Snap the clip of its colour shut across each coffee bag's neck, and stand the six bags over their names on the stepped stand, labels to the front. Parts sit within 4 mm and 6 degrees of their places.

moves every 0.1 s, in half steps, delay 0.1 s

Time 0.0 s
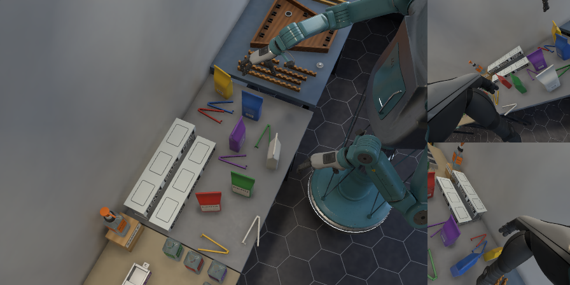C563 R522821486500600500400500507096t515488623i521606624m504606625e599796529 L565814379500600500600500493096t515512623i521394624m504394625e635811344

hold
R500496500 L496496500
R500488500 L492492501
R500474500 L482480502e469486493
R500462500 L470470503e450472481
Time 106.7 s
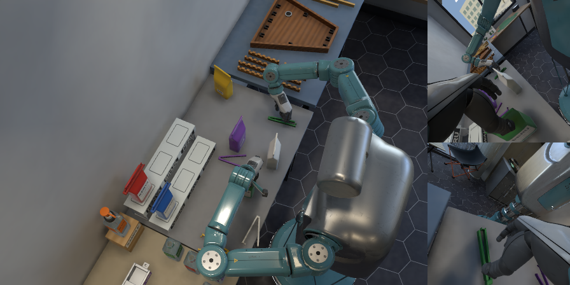C563 R551895480496600497552500415037t516508624i515575626m506543575e602828487 L514855393499600500462499407062t515492624i521415626m504415626e478807304

R519496494502460498500t500504500i500495500
R519498494502460498500t500505500i500495500
R519498494502460498500t500505500i500495500
R519498494502462496500t500505500i500495500
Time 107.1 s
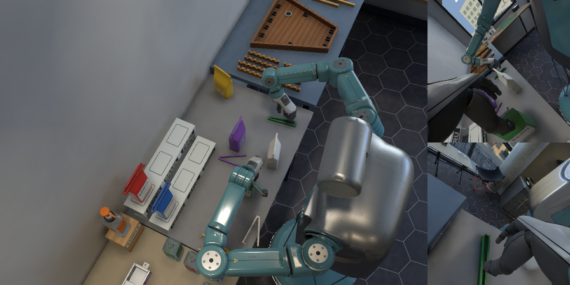C563 R555894479497600498574501433029t516513624i515570626m506543575e601827487 L514855393499600500462499407062t515492624i521415626m504415626e478807304

R517498494502462496500t500505500i500495500
R517498494502462498500t500505500i500495500
R517498494502464498500t500505500i500494500e502490502
R517502496502468498500t499505500i500494500
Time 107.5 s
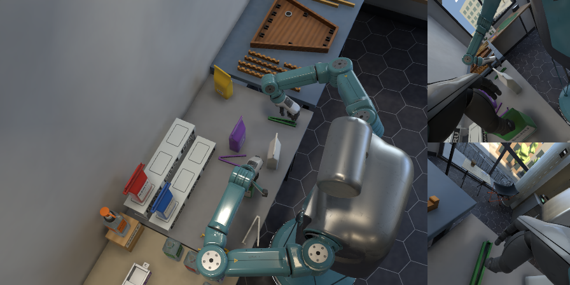C563 R558894478499600499590500456020t516519625i516564626m506543575e601827487 L514855393499600500462499407062t515492624i521415626m504415626e478807304

R512508497500474500500t499505500i500494500
R508516497500482500500t499505500i500494500
R504522498500490500500t500506500i501494500
R502522498t500506500i501494500
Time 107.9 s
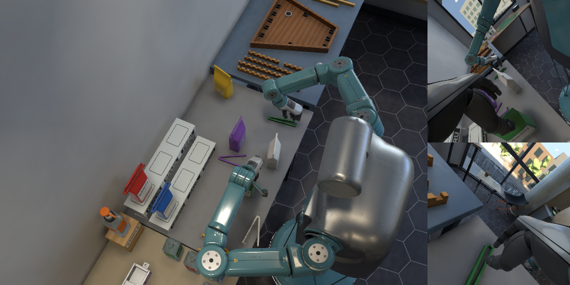C563 R560896477500600499595500469011t515524625i516557626m506543575e601827487 L514855393499600500462499407062t515492624i521415626m504415626e478807304

R500514500t500506500i501494500
Rt500506500
Rt500506500i500497499
Rt500506500
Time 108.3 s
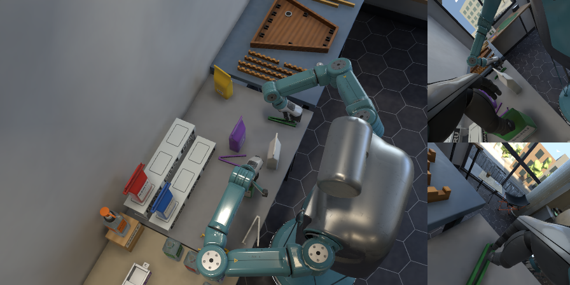C563 R560898477500600499595500469000t515531625i517550625m506543575e601828486 L514855393499600500462499407062t515492624i521415626m504415626e478807304

Rt500506500
R500502500t500506500
R500506500t500506500
R502512498t500507500
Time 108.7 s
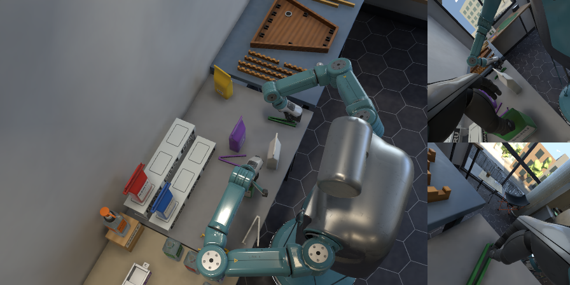C563 R560899477500600499595500469000t515536625i517548625m506543575e601828486 L514855393499600500462499407062t515492624i521415626m504415626e478807304

R502516498502498498500t500504499i500501500
R502516498t500503499i500502501
R500514498
R500512500
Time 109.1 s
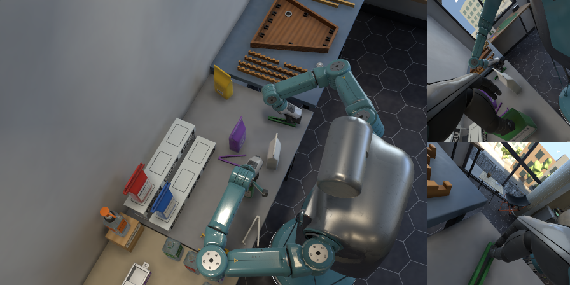C563 R561902477500600500595500470000t515538625i517550625m506543575e600829486 L514855393499600500462499407062t515492624i521415626m504415626e478807304

R500510500t501505498i500497499m500500499
R500512500t501509497i501493497m500500497
R502510500500504500500
R502510500500508500500t501506499i501496499m500500497
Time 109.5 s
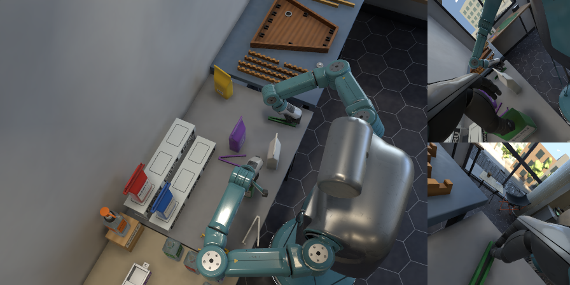C563 R560902477500600501595500469000t514539624i517549625m506543572e600829486 L514855392499600500462500407062t515492624i521415626m504415626e478807304

R502510500500512500500t501504499i500499500m500500497
R502510500498518498500t501503499
R502510500498524498500t501504498i500497499m500500499
R502510500500530498500t502506498i502494498m500500498
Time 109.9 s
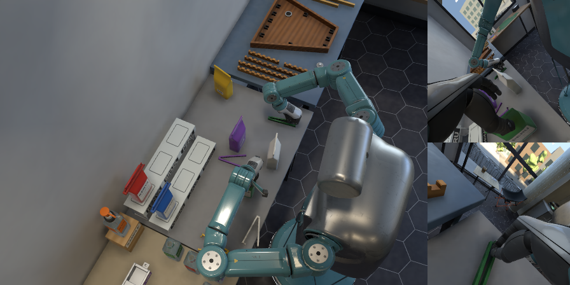C563 R560902477500600500591500458000t514540624i517551625m506543570e601830486 L514855392500600500462500407062t515492624i521415626m504415626e478807304

R502510500500534498500m500500497
R500504500500536500500t501503499i501498499
R500500500500538500500t501505498i500496498m500501498
R500500500500538500500t501506498i500494498m500501498
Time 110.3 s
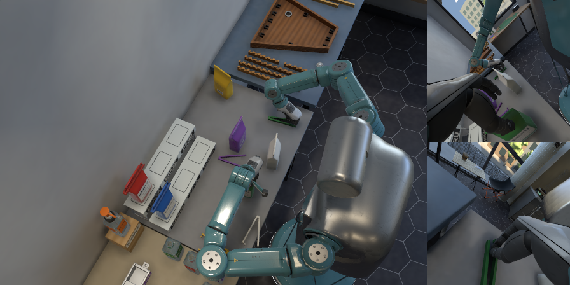C563 R560904477500600500577500437000t515540624i518551625m506544567e603830486 L514854393499600500462499407062t515492624i521415626m504415626e478807304

R500500500500538500500
R498500500500538502500t501506499
R500500500500538500500t501507499i500493498m500500499
R500500500500536500500
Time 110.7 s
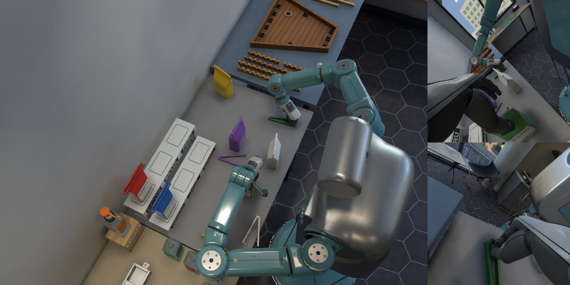C563 R560904477500600500557500418000t514539624i517550625m506544565e607830486 L514854393499600500462499407062t515492624i521415626m504415626e478807304

R500500500500536500500t501504499i500497499m500500501
R500500500500538500500t501507498i501494498
R500500502500538500500t502507498m500500501
R500500500500536502500m500500499e524486504
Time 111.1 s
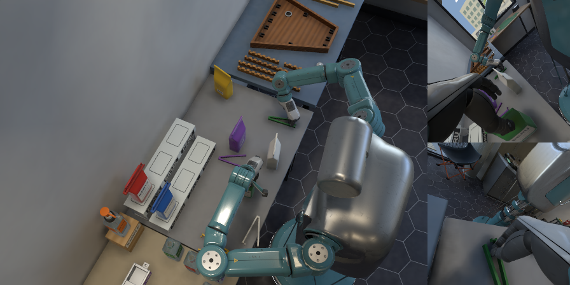C563 R560904477501600500533500406000t514540625i517550625m506544566e611828486 L514855393499600500462499407062t515492624i521415626m504415626e478807304

R500502500500536502500t502506498i501494498m500500499
R500500500500536500500
R500500500500532500500m500500501
R500500500500526500500
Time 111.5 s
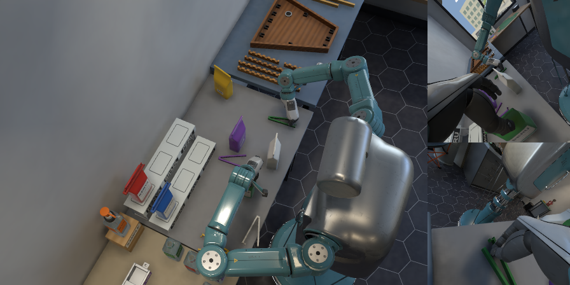C563 R560904477500600501509500400000t514540624i517550625m506544565e616826487 L514854393499600500462500407062t515492624i521415626m504415626e478807304

R500500500500522500500t502507498i501494498
R500500500500516500500
R500500500500510502500m500500499
hold
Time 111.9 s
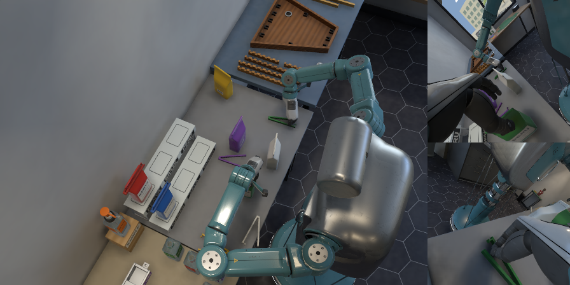C563 R560904477500600500496500400000t514540624i517550625m506544566e618825487 L514855393499600500462499407062t515492624i521415626m504415626e478807304

R500502500500502500500
hold
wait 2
Rt502506498i501496498m500500501
R500498502t501500499i500502500m500499504
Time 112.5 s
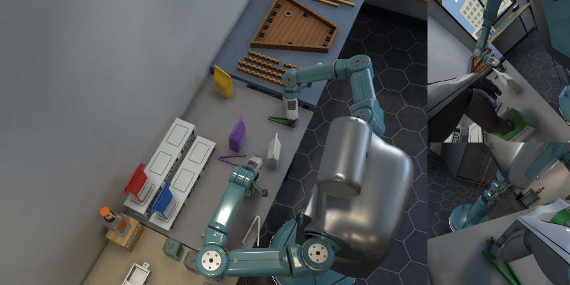C563 R560904477500600500496500400000t514540624i517550625m506544565e619825487 L514855393499600500462499407062t515492624i521415626m504415626e478807304

R500498502498500500500t501495500i499509501m500500506
Rt501494500i498515502m500500506
Rt501495500i498515502m500500506
Ri498511501
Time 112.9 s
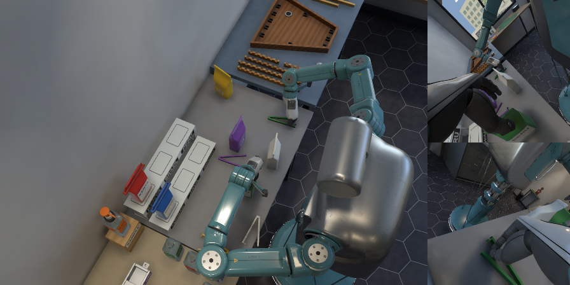C563 R560904477500600500495500400000t515535624i516556627m506544571e618825487 L514855393499600500462499407062t515492624i521415626m504415626e478807304

Ri499507500
Ri499505499
R500498500
R500494500i500501498
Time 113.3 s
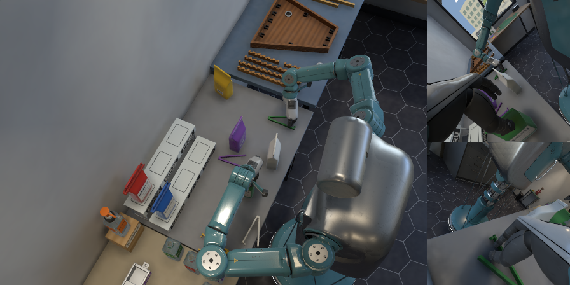C563 R560904477500600500496500400005t515533624i515561627m506544574e618825487 L514855393499600500462499407062t515492624i521415626m504415626e478807304

R500486500
R500482500i500499499
R500478500
R500478500
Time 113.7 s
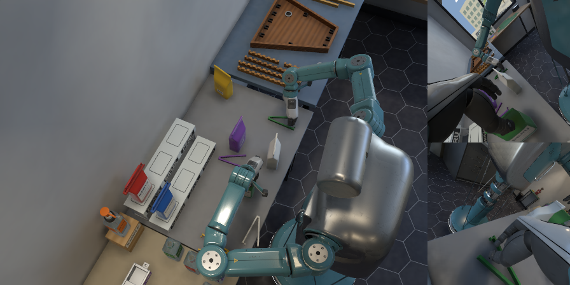C563 R560901477500600500496500400005t515533624i515561625m506544574e619823487 L514855393499600500462499407062t515492624i521415626m504415626e478807304

R500484500
R500490500
hold
hold
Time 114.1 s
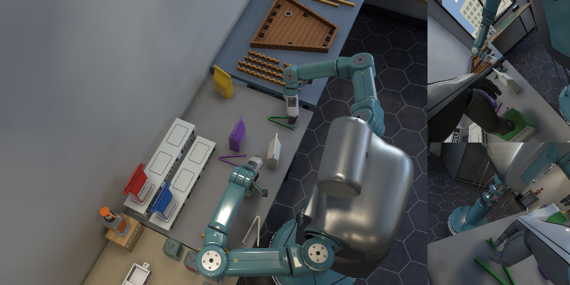C563 R560898477500600500495500400005t515533624i515561625m506544574e620822487 L514855393499600500462499407062t515492624i521415626m504415626e478807304

hold
R500492500
R500480500
R500462500
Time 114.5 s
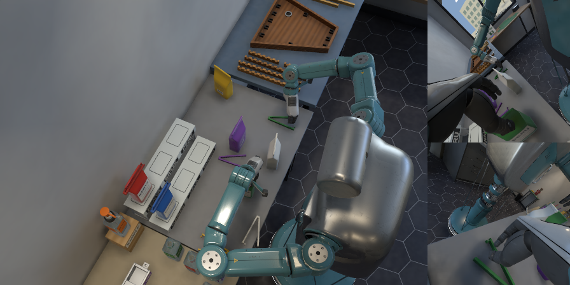C563 R560896477500600500496500400005t515533624i515561625m506544574e621822487 L514855393499600500462499407062t515492624i521415626m504415626e478807304

R500444500
R500424500
R500414500
R500420500
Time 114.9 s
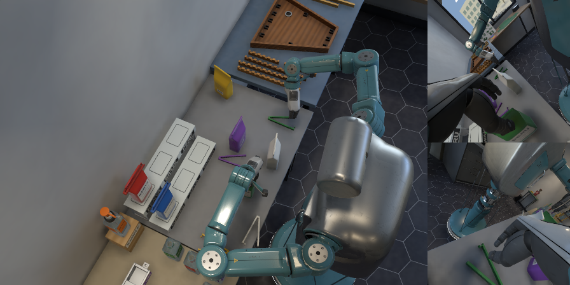C563 R560881477500600500496500400005t515533624i515561625m506544574e624816488 L514855393499600500462499407062t515492624i521415626m504415626e478807304

R502434502
R500454500
R500470500
R500486500
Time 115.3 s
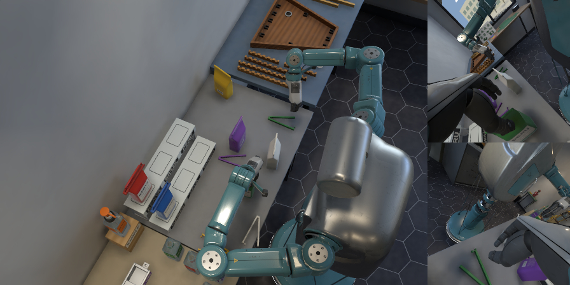C563 R560870477500600500495500400005t515533624i515561625m506544574e625813488 L514855393499600500462499407062t515492624i521415626m504415626e478807304

hold
hold
hold
B501496500
B505487500
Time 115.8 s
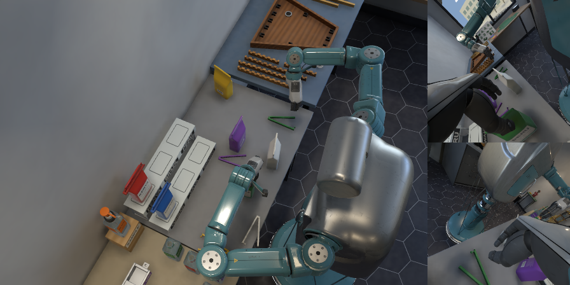C563 R560870477500600500496500400005t515533624i515561625m506544574e625813488 L514855393500600500462500407062t515492624i521415626m504415626e478807305

B511473500
L501502506500500500500 B516461500
B520452501
B522447501
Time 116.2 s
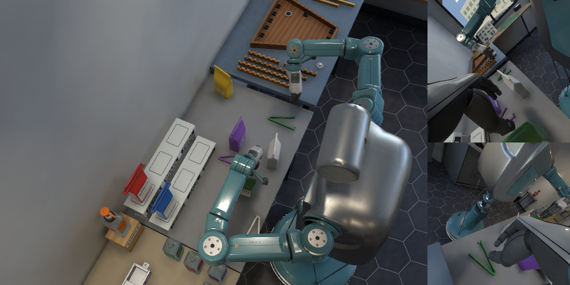C563 R562870497500600500496500400005t515533624i515561625m506544574e627813505 L516855413499600500463500407062t515492624i521415626m504415626e479807321

B522446500
B520450500
B517457500
B513468500
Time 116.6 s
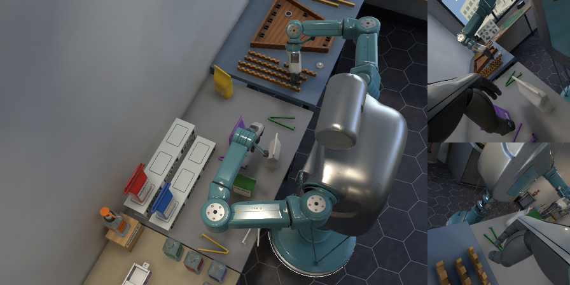C563 R564870518500600499496499400005t515533624i515561625m506544574e628813528 L517855433499600500463500407062t515492624i521415626m504415626e481807344

B507482500
hold
hold
hold
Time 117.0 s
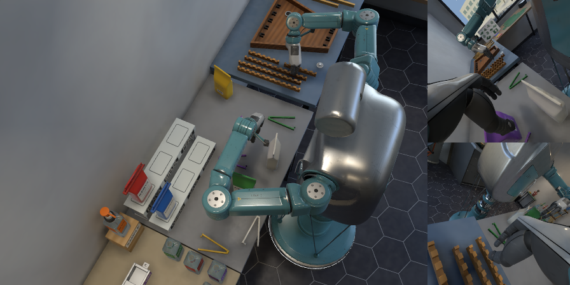C563 R564870522500600500496500400005t515533624i515561625m506544574e629813533 L518855438499600500463500407062t515492624i521415626m504415626e482807349

hold
hold
hold
hold
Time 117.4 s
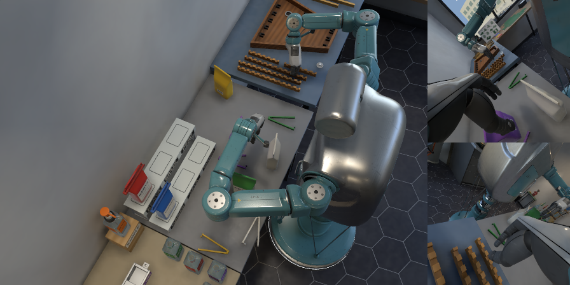C563 R564870522500600500496500400005t515533624i515561625m506544574e629813533 L518855438499600500463500407062t515492624i521415626m504415626e481807349

Rt500499500i500501500
Rt499492502i500510502m499501506
Rt499477503i500524503m498508528
Rt500464500i503537500m497534546
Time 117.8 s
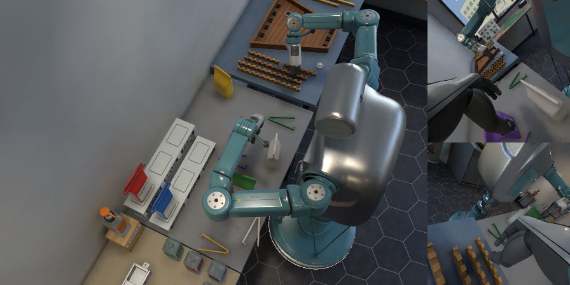C563 R564870522500600500496500400018t515525626i515571627m506544583e629813533 L518855438499600500463500407062t515492624i521415626m504415626e481807349

Rt501463497i503533498m497556543
Ri506522496m499548525
Rm501530505
Rm501515500
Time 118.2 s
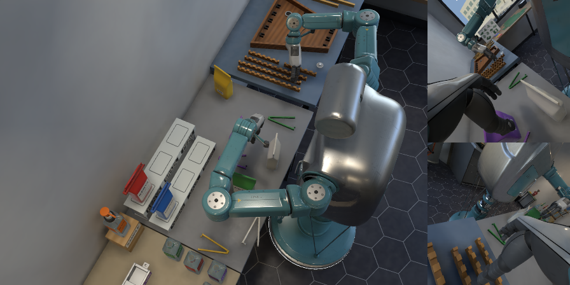C563 R564870522500600500496500400096t515489624i520603625m503597626e629813533 L518855438499600500463500407062t515492624i521415626m504415626e481807349

Rm501509499
Ri500503499 Lt500499500i500499500m500501500
L502502504t500493500i500505500m500506500
L503508510t500488500i500510500m500512500
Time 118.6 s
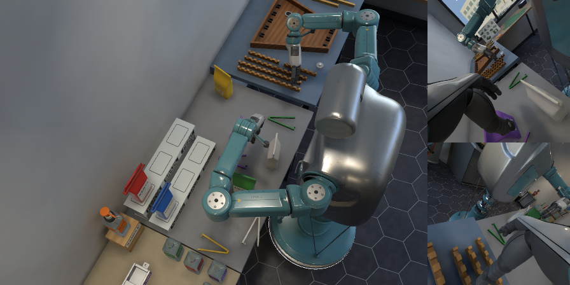C563 R564870522500600500496500400096t515488623i521604625m504606625e629813533 L518855438499600500463500407060t515490624i521415626m504416626e481807349

L508516521500498500500t500488500i500510500m500512500
L513526533500496498500t500489500i500512500m500513500
L519536550500494498500t500491500m500506500
L523546565500494498500t500498500i500507500m500506500
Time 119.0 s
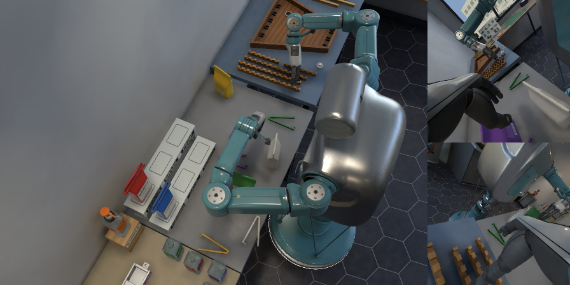C563 R564870522500600500496500400096t515488623i521605624m504606625e629813533 L520860445500600500465500406032t516477624i521429626m504431626e482810357

L526554575500494500500t500497500i500505500
L528558581500492500500t500498499i500504499m500503499
L530560581500492498500t501487497i500510497m500505498
L532560584500492498500t500499500i500502500m500501500e532534582
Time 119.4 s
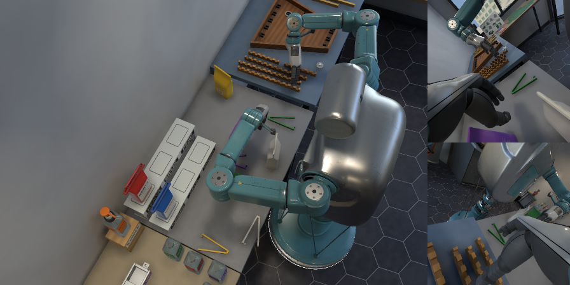C563 R564870522500600500496500400096t515488623i521605624m504606625e629813533 L526872461502600499470499405022t516472624i521435625m504435625e486818374

L530560583500492498500t500493498i500505499m500502499
L530558583500492498500t499504502i500495502m500498501
L526560575502492498500t499503501i500496500
L523560567502494500500i500496501m500498501e551552553
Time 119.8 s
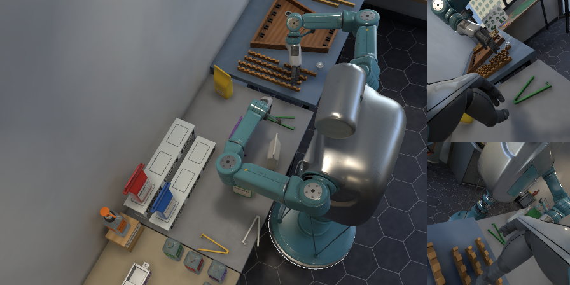C563 R564870522500600500496500400096t515488623i521605624m504606625e629813533 L532884478503600499475499403021t515471624i521435625m504435625e495826390

L517560550502496500500e549562535
L511558531e543562516
L503548512500498500500e528548503
L500532504
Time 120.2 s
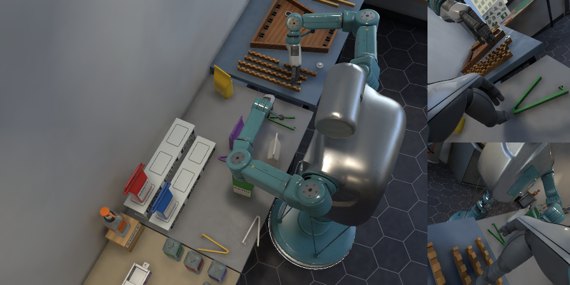C563 R564870522500600500496500400096t515488623i521605624m504606625e629813533 L535895485504600499477500403024t515473624i521434626m504434625e503837395

L500518500
hold
hold
L500500500
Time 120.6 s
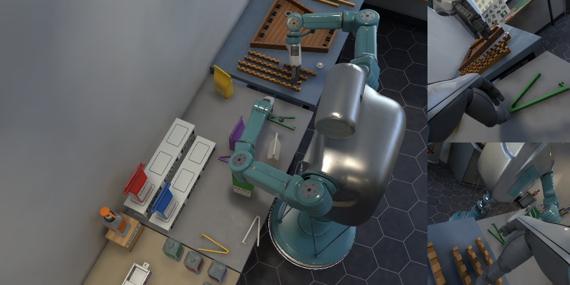C563 R564870522500600500496500400096t515488623i521605624m504606625e629813533 L535898485503600499477500403024t515473624i521434626m504434625e504839395

L500504500
L500510500
L500518500502500500500
L498522500e511520493
L498524498e513526493
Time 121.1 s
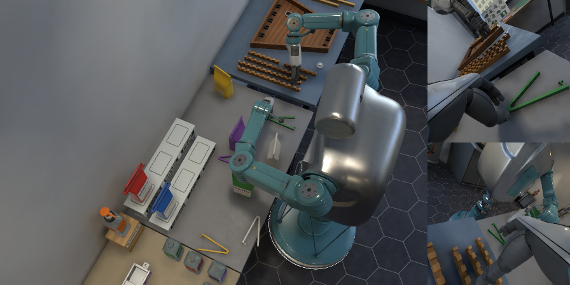C563 R564870522500600500496500400096t515488623i521605624m504606625e629813533 L535900485503600500477500403024t515473624i521434626m504434625e505841394

L498522498e513524495
L500516500
L500510502
hold
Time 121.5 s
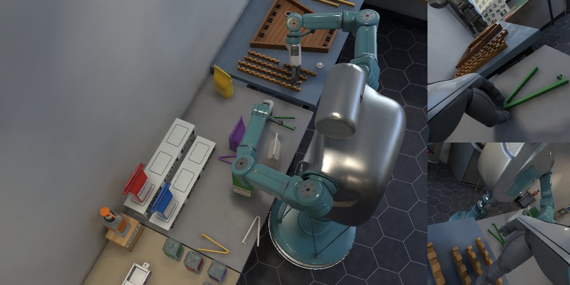C563 R564870522500600500496500400096t515488623i521605624m504606625e629813533 L535904485503600500477500403024t515473624i521434626m504434625e507844393

L500502500
hold
Lm500499500
hold
Le496492502
Le489476509
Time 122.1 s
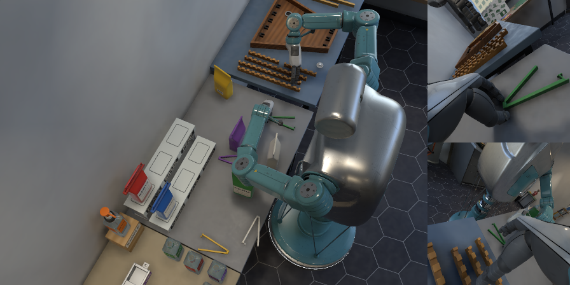C563 R564870522500600500496500400096t515488623i521605624m504606625e629813533 L535905485503600500477500403024t515473624i521434626m504434625e507844394

Le485462512
Le484456516
Le488462515
hold
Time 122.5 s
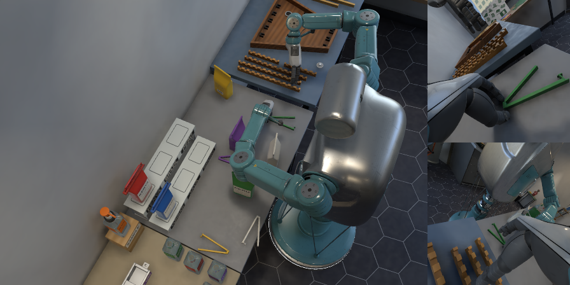C563 R564870522500600500496500400096t515488623i521605624m504606625e629813533 L535905485503600500477500403024t515473624i521434626m504433625e504836396

hold
hold
Rt500504501i500496501m500495500 L500500500500498500500t500495500i500506500m500505500
Rt500509501i500495501m500490500
Ri500495501m500495500 Lt500495500i500506500m500505500e503514494
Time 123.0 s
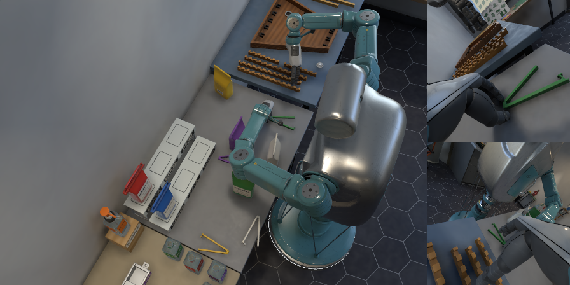C563 R564870522500600500496500400096t516490624i521602625m504604625e629813533 L535904485503600500478500402020t515471624i521436626m504435625e504835397

Rt499506500i500500499m500495500 Lt500495500i500507500m500505500
Rm500497500 L500502500500502500500i500507500m500505500
Ri500504498 Lt500501500i500501499m500505500
Rt500501500i500504498 Lm500505500
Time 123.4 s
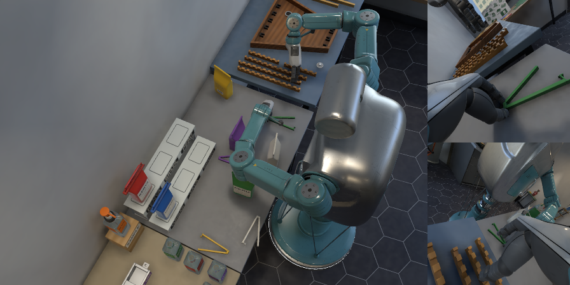C563 R564870522500600500496500400083t515498624i521595627m504597625e629813533 L535904485503600500477501403012t515468625i522441627m504442625e504837396

Ri500504498 L500502498m500505500
Rt500503501i500507498m500499500 Lm500505500
Rt500508501i500504499m500497500 Lt501495499i500503499m500500499
Rt500499500i500504498m500499500 L500496500t501489497i499507498m500500499e502508496
